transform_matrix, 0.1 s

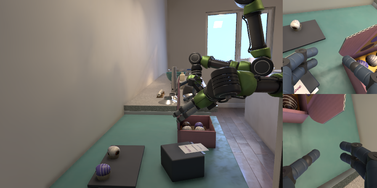R 403 -253 156, 66 29 -69, 75 -21 63, 36, tips 0 -27 145, 12 26 146, -12 26 146. L 461 171 169, 63 -45 -63, -55 -83 4, 44, tips 0 31 145, 12 -30 146, -12 -30 147. Base. Camera 567 939 394, 6 -98 -18, -100 -5 -4
right matrix: -0.040 0.747 0.663 0.403 0.935 -0.206 0.288 -0.253 0.352 0.632 -0.691 0.156; gripper: 0.036; thumb: 0.000 -0.027 0.145; index: 0.012 0.026 0.146; middle: -0.012 0.026 0.146
left matrix: 0.540 -0.555 0.633 0.461 -0.324 -0.831 -0.452 0.171 0.777 0.040 -0.628 0.169; gripper: 0.044; thumb: 0.000 0.031 0.145; index: 0.012 -0.030 0.146; middle: -0.012 -0.030 0.147
base: 0.000 0.000 0.000

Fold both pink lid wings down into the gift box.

right matrix: 0.188 0.674 0.714 0.409 0.786 -0.540 0.302 -0.249 0.589 0.505 -0.631 0.158; index: 0.012 0.025 0.147; middle: -0.012 0.025 0.147
left matrix: 0.457 -0.622 0.635 0.475 -0.350 -0.783 -0.515 0.182 0.818 0.013 -0.576 0.174; middle: -0.012 -0.029 0.147
